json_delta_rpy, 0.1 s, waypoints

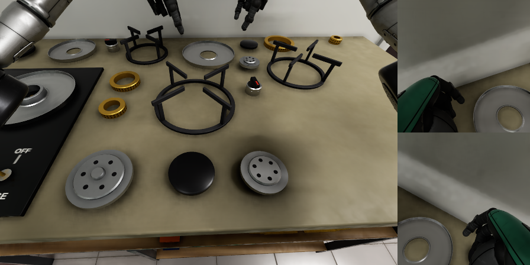R 798 -137 102, -4 34 -94, 99 13 1, 39, tips 15 9 125, 15 84 126, 6 44 75, -10 40 66, -21 39 60. L 779 37 99, 4 -35 -94, -99 -12 0, 40, tips 15 -9 125, 15 -84 125, 6 -44 74, -10 -40 66, -22 -39 60. Base. Camera 241 -2 282, 63 -2 -77, -2 -100 1

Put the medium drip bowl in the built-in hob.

{"right": {"position": {"x": 3.2, "y": 0.9, "z": -29.8}, "thumb": {"thumb_x": 0.1, "thumb_y": 0.0, "thumb_z": 0.0}, "index": {"index_x": 0.0, "index_y": 0.2, "index_z": 0.0}, "middle": {"middle_x": 0.0, "middle_y": 0.0, "middle_z": 0.6}, "ring": {"ring_x": 0.0, "ring_y": 0.0, "ring_z": 0.1}, "little": {"little_x": -0.7, "little_y": 0.1, "little_z": -0.8}}, "left": {"position": {"x": 2.6, "y": 1.5, "z": -28.8}, "thumb": {"thumb_x": 0.1, "thumb_y": -0.3, "thumb_z": 0.0}, "index": {"index_x": 0.0, "index_y": -1.0, "index_z": 0.0}, "middle": {"middle_x": 0.0, "middle_y": -0.2, "middle_z": -0.6}, "ring": {"ring_x": 0.1, "ring_y": -0.9, "ring_z": -0.4}, "little": {"little_x": 0.2, "little_y": 0.0, "little_z": 0.1}}, "base": {"forward": 0.0, "left": -0.5, "turn_left": 0.0}}
